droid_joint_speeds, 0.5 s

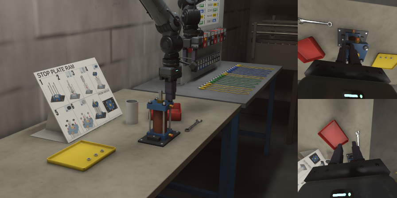R joints 52 67 -86 121 -69 -28 48, 304 -312 255, 0 0 -100, -100 0 0, 30. L joints 80 -12 -137 94 -45 -13 -170, 274 -32 169, 0 0 -100, 9 100 0, 12. Torso joints 712. Base. Camera -311 1336 564, 43 -86 -26, -89 -45 1

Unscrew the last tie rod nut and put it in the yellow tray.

[0.00, 0.00, 0.00, 0.00, 0.00, 0.00, 0.00, 0.68, -0.20, 0.19, 0.27, -0.04, -0.26, -0.17, 1.06, 0.91, 0.001, 0.000, 0.000, 0.000]
